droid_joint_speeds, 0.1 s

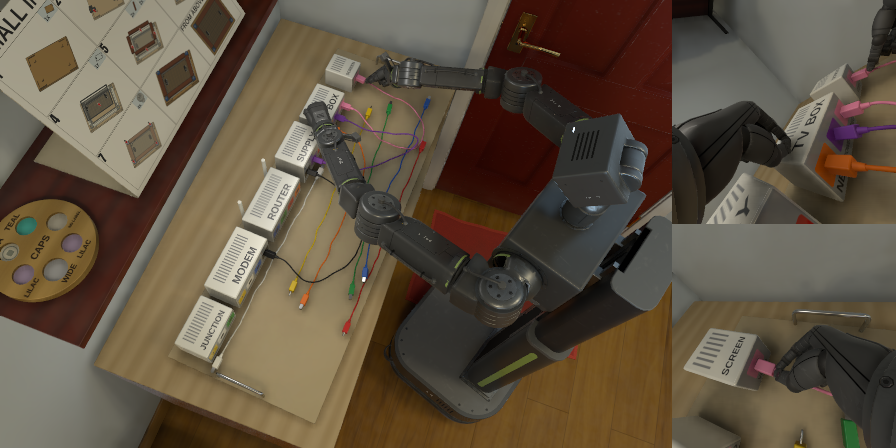R joints 65 32 -77 59 38 -52 138, 725 -251 54, 60 46 -66, 27 -89 -37, 0, tips 13 36 102, 14 45 104, 5 37 57, -8 35 50, -18 34 45. L joints 79 3 -113 38 21 -2 83, 739 -34 86, 42 -26 -87, -73 47 -49, 0, tips 14 -43 99, 13 -51 106, 5 -37 61, -8 -34 53, -18 -34 48. Torso joints 728. Base. Camera 126 672 1397, 25 -33 -91, -76 -64 3

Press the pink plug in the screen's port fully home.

[-0.02, 0.10, 0.00, 0.16, -0.02, -0.05, 0.05, 1.00, 0.000, 0.000, 0.000, 0.000, 0.000, 0.000, 0.000, 0.000, 0.000, 0.000, 0.000, 0.000, 0.000, 0.000, 0.000, 0.00, -0.02, -0.02, -0.03, 0.01, 0.02, 0.01, 0.98, 0.000, 0.000, 0.000, 0.000, 0.030, 0.000, 0.000, 0.000, 0.000, 0.000, 0.000, 0.000, 0.000, 0.000, 0.000, 0.000, 0.000, 0.000, 0.00]
